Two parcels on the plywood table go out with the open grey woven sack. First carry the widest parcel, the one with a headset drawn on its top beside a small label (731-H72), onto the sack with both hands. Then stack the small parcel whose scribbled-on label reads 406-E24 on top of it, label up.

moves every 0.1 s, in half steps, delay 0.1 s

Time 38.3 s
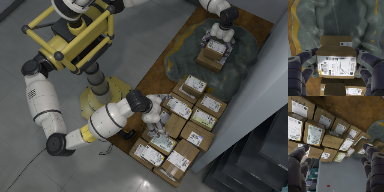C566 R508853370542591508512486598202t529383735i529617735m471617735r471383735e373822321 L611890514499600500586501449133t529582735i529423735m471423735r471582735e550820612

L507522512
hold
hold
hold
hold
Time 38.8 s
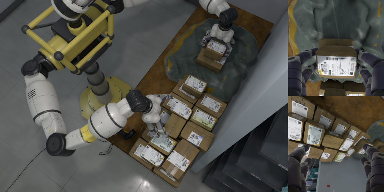C566 R508853370542591508512486598202t529383735i529617735m471617735r471383735e373822321 L612895516500600500586500449133t529582735i529423735m471423735r471582735e549823615

L500524500
L499546498
L500550500
L502534499
L500516500
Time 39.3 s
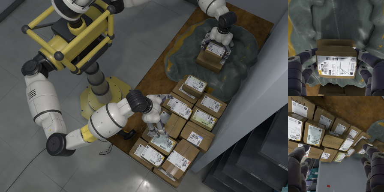C566 R509854370541591508512486598202t529383735i529617735m471617735r471383735e373822321 L613903516500600501586501449133t529582735i529423735m471423735r471582735e549825615

L498508501
hold
L500502500
hold
hold
L500500500t500494501i500512500m500513500r500485501
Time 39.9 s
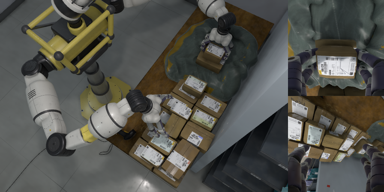C566 R508853370541591508512486598202t529383735i529617735m471617735r471383735e373822321 L612905516500600501586500449133t529582735i529423735m471423735r471582735e549826615

Lt500501500i500500501m500500501r500500501
Lt500502500i500498500m500498500r500502500
Lt500503500i500496500m500496500r500503500
Lt500509500i500488500m500488500r500509500
Lt500514499i500481499m500482499r500515499
Lt500509499i500487499m500487499r500510499
Lt500502499i500495499m500495499r500503499
